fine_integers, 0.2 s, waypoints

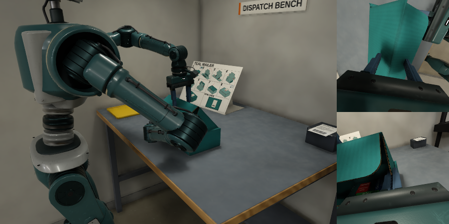R 477 -116 113, 99 1 -15, 1 -100 0, 2. L 482 2 196, 6 0 -100, -100 0 -6, 63. Base. Camera -91 -888 519, 47 82 -33, 86 -50 -3
47740,-11572,11276,-23722,-149,-20488,223,48178,182,19581,-21977,21885,-698,6295,0,0,0

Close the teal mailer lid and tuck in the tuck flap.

47672,-11510,11319,-23696,-155,-20530,0,48734,235,18373,-21594,21510,-1369,4941,4,-2,-1
